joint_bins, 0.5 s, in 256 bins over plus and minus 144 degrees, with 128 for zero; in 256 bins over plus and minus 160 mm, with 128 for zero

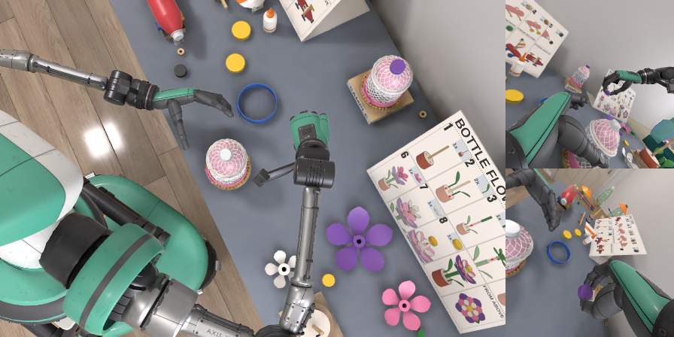R joints 42 83 -26 115 88 -59 -24, 504 -328 185, 17 -16 -97, 69 73 0, 24, tips 15 28 124, 24 68 125, 6 66 124, -10 43 56, -22 42 51. L joints 57 41 -80 112 51 0 81, 408 -128 141, -30 -94 -18, -94 32 -9, 96, tips 15 14 122, 21 -108 123, 4 -109 124, -12 -109 120, -28 -106 101. Torso joints 205. Base. Camera 200 -396 1370, 15 11 -98, 57 -82 0

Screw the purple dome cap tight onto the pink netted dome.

129 131 131 132 139 126 118 24 128 128 128 128 128 128 128 128 128 128 128 128 128 128 128 128 128 128 128 128 128 128 255 128 128 128 128 128 128 128 128 128 128 128 128 128 128 128 128 128 128 128
